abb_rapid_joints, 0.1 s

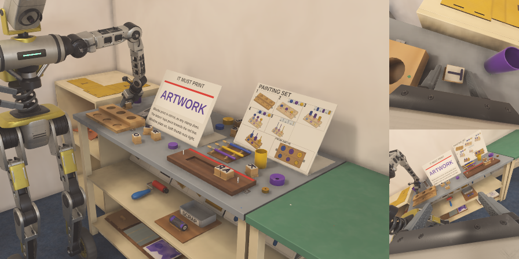R joints 23 46 0 115 -67 84 -32, 388 -172 1141, 10 92 -38, 97 -18 -18, 110. L joints -11 100 -91 89 114 -31 -23, -138 582 832, -64 -5 -76, -7 100 0, 60. Torso joints 478. Base. Camera 1851 -596 1579, -71 60 -37, 65 76 0
T_ROB_R: MoveAbsJ [22.7,46.3,0.3,115.2,-67.3,83.7,-32.1], vmax, fine, tool0;
T_ROB_R: g_MoveTo 110.0;
T_ROB_L: MoveAbsJ [-11.2,100.2,-91.1,89.4,114.2,-30.7,-23.5], vmax, fine, tool0;
T_ROB_L: g_MoveTo 59.8;
Set_torso [478.2];
Set_base [0.0,0.0,0.0];

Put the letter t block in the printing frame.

T_ROB_L: g_MoveTo 19.8;
